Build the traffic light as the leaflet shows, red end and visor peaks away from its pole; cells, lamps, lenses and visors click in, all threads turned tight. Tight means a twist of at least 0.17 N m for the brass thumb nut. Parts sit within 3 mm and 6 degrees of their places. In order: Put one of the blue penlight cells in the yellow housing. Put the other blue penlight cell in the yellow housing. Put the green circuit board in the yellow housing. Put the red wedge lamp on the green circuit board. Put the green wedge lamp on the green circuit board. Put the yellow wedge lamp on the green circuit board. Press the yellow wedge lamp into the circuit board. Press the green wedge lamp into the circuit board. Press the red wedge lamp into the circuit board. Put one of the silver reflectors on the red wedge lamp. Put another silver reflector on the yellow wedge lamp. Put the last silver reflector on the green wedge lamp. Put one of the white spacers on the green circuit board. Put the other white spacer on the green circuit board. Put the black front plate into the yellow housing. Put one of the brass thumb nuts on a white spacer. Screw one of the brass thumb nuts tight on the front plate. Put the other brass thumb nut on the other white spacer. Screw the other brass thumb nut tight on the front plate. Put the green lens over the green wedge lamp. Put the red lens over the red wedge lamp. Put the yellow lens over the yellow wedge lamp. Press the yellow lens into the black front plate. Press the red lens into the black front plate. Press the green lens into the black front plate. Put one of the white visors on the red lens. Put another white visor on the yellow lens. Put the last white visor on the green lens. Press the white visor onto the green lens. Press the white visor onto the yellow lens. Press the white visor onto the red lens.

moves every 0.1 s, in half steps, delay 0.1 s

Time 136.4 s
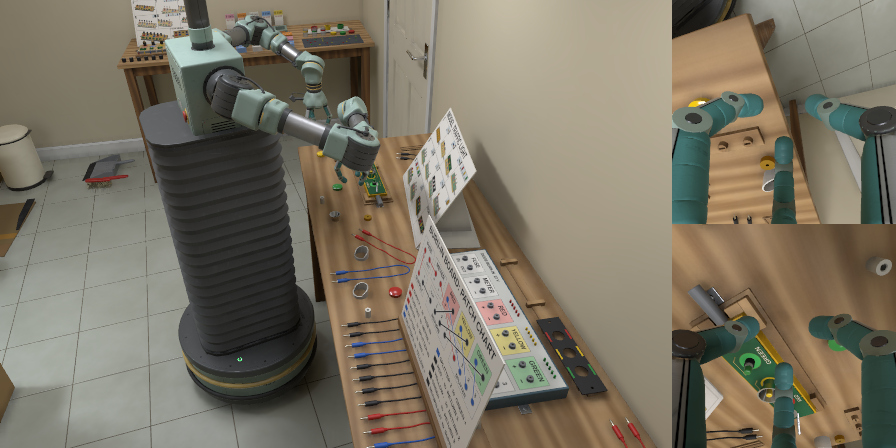C536 R508733635500600501436499577048t500468647i528516647m473516647e509670564 L475736745500600500462500593041t500529647i525486646m475486646e418649776

R423510377
R428514384497496500500
R443526410
R462536441500498500500
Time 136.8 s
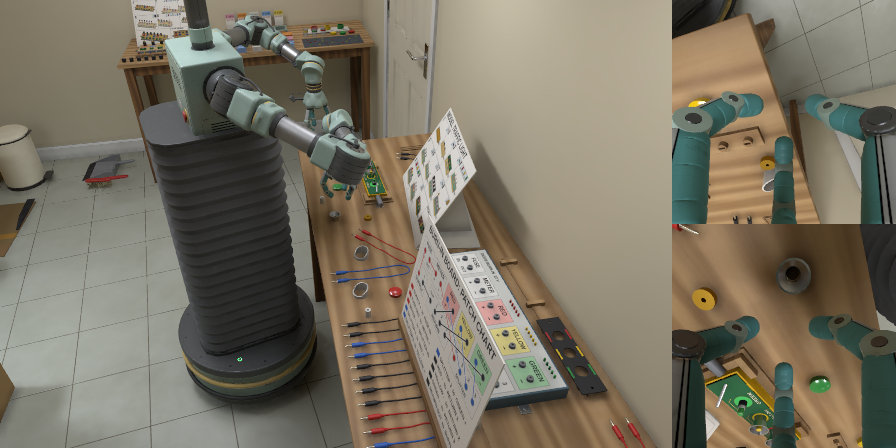C536 R496735616500600500434500575048t500468647i528516647m473516647e502669546 L475736745500600500462500593041t500529647i525486646m475486646e418649776

R479532471
hold
hold
hold
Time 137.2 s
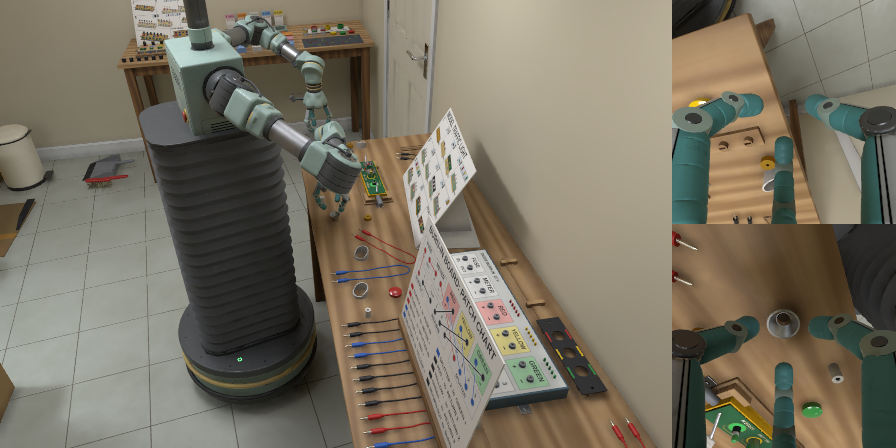C536 R491740609500600500434500575048t500468647i528516647m473516647e497670540 L475736745500600500462500593041t500529647i525486646m475486646e418649776

hold
R498498499
hold
R498506499
R500518497
R500530497499498502500
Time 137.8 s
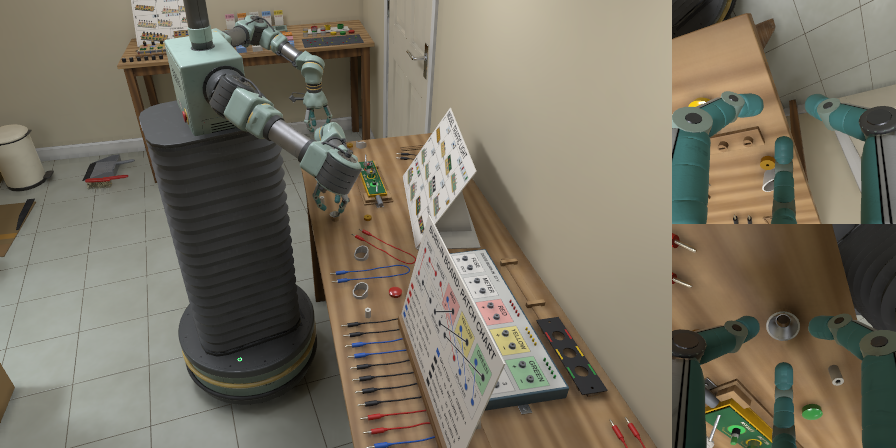C536 R491741608500600500434500575048t500468647i528516647m473516647e496670539 L475736745500600500462500593041t500529646i525486646m475486646e418649776

R500540497
R498544499
R498544499
R498534499
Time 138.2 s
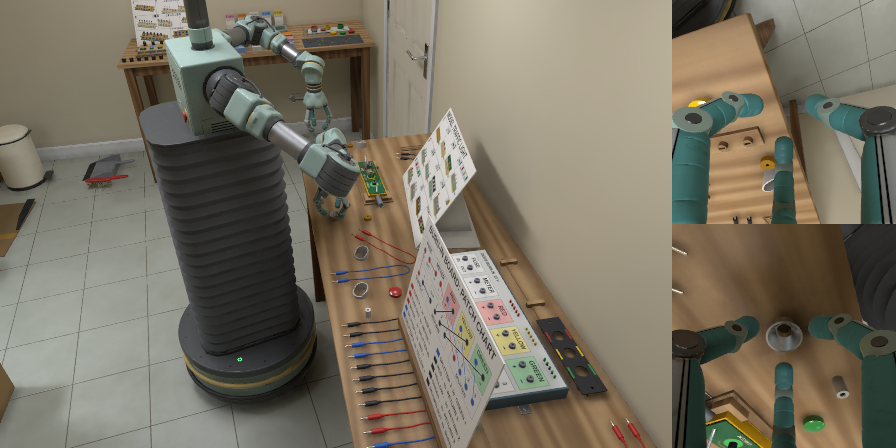C536 R492746608499600500433500574048t500468647i528516647m473516647e496673540 L475736745500600500462500593041t500529647i525486646m475486646e418649776

R498520499
hold
hold
hold
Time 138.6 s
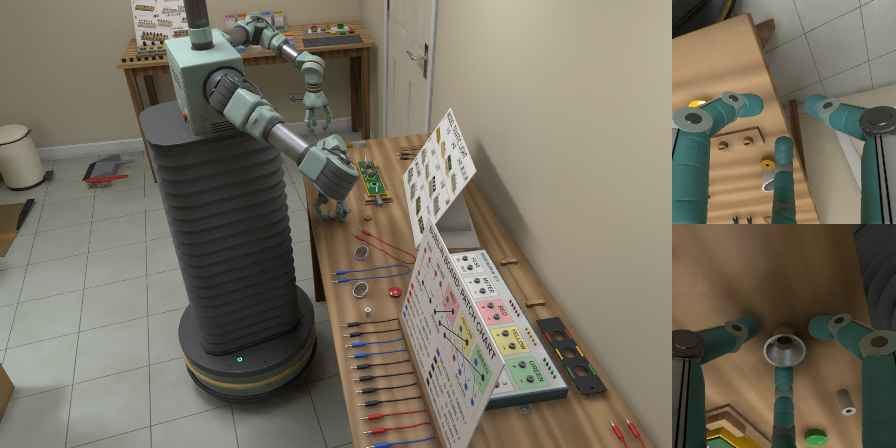C536 R492751608499600500433500574048t500468647i528516647m473516647e495675540 L475736745500600500462500593041t500529647i525486646m475486646e418649776

hold
hold
hold
R499498502
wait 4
Rt500506500i496498500m505497500
hold
